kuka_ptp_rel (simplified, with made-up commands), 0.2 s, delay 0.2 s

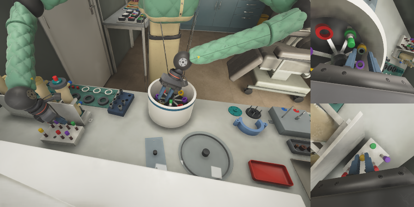R joints 45 67 -68 81 -89 76 -124, 673 -608 861, -20 22 -95, 72 69 0, 15. L joints 75 26 -113 114 39 -46 -67, 603 -105 909, 26 -43 -86, 1 -89 45, 32. Torso joints 883. Base. Camera 1141 -199 1429, -69 7 -72, 9 100 1

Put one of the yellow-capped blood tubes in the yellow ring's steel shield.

R: PTP_REL {A1 1.67, A2 1.29, A3 0.55, A4 3.10, A5 -0.59, A6 2.02, A7 2.55}
R: GRIP(0.1)
L: PTP_REL {A1 -0.61, A2 -1.30, A3 2.07, A4 0.80, A5 1.40, A6 -3.54, A7 7.67}
SET_torso({t1 -1.6})
